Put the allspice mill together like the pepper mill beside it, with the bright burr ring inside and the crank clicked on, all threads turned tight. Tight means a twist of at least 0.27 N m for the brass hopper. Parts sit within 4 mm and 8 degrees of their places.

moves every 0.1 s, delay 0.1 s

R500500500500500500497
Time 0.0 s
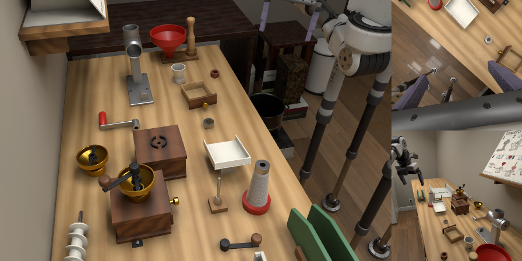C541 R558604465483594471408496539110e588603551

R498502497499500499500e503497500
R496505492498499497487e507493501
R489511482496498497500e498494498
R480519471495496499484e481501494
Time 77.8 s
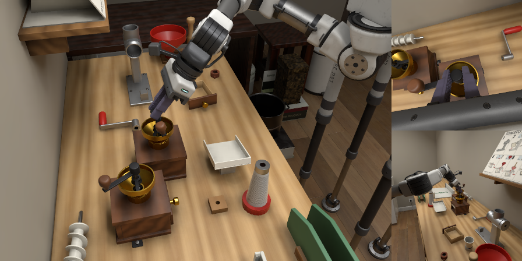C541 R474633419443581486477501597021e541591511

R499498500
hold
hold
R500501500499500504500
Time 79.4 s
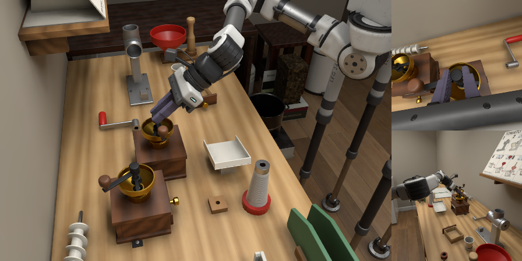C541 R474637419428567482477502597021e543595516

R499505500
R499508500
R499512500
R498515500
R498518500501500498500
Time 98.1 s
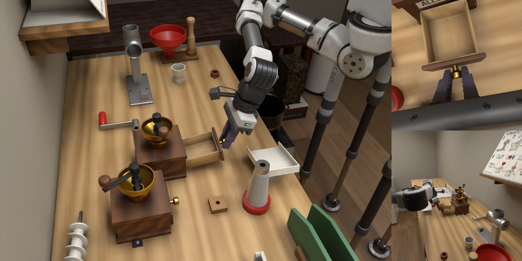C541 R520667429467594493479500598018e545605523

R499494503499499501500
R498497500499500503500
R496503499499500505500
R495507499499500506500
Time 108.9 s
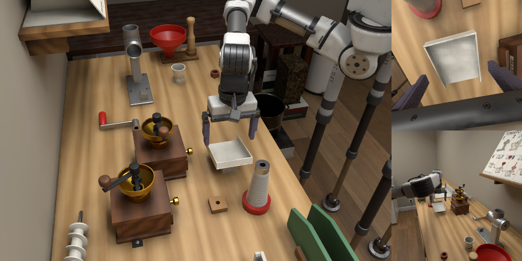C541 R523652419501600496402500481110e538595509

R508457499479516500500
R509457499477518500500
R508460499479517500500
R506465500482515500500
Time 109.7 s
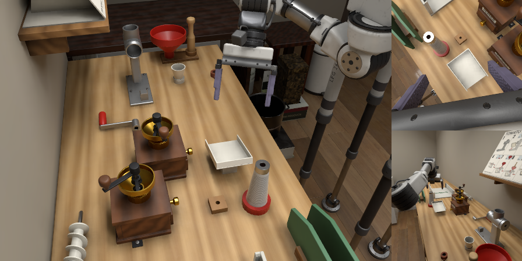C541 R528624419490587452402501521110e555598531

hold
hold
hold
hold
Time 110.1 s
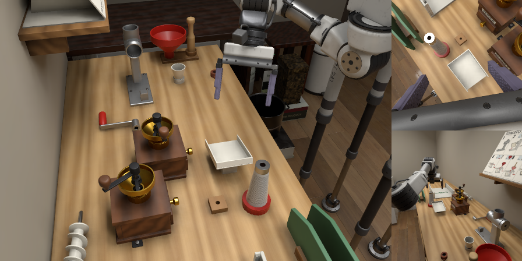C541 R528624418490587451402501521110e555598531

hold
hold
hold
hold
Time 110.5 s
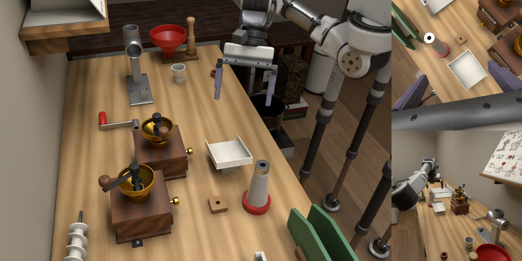C541 R528624418490587451402501521110e555598531

done
